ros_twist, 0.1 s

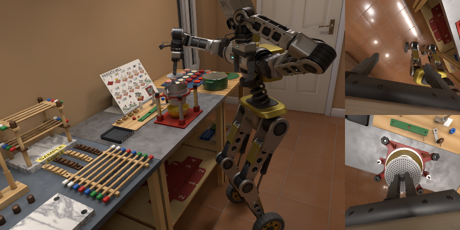R 379 -212 293, 16 -5 -99, -30 -95 0, 13. L 240 299 391, 0 0 -100, -8 -100 0, 110. Base. Camera 763 1197 709, -21 -88 -43, -95 28 -10

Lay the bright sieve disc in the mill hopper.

right_twist: {linear: {x: -0.001, y: -0.012, z: -0.071}, angular: {x: 0.00, y: 0.00, z: 0.00}}
right_gripper: {position: 0.000}
left_twist: {linear: {x: 0.000, y: 0.000, z: 0.000}, angular: {x: 0.00, y: 0.00, z: 0.00}}
left_gripper: {position: 0.110}
cmd_vel: {linear: {x: 0.000, y: 0.000}, angular: {z: 0.00}}
